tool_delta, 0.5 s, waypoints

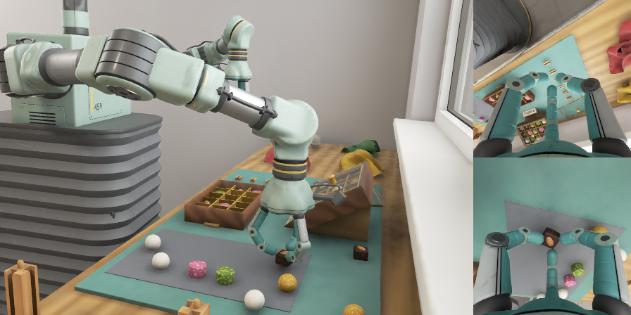R 100 347 732, 0 100 0, -58 0 -81, 27, tips 0 -23 133, 19 11 133, -18 10 132. L 4 154 1382, 0 100 0, 31 0 95, 15, tips 0 15 147, 14 -8 147, -13 -8 147. Base. Camera 384, 1 22 97, 100 -4 0

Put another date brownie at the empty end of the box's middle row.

R389449458500499568485t500503499i496497498m504497498 L500500500500500500501t500501500i499501500m501501500 B500500500
